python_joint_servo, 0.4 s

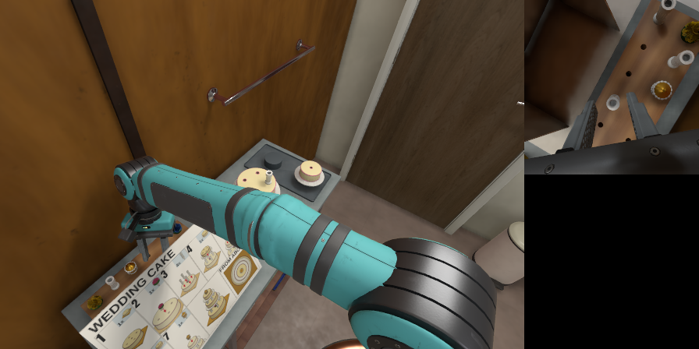R joints 2 16 95 15 83 45, 751 36 105, -22 26 -94, 77 64 0, 39. Camera 372 173 763, 35 -59 -72, -83 -56 6
arm.servo_j([0.030, 0.277, 1.654, 0.259, 1.444, 0.777])
arm.gripper.move(0.039)

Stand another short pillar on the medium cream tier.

arm.servo_j([0.033, 0.297, 1.700, 0.261, 1.382, 0.757])
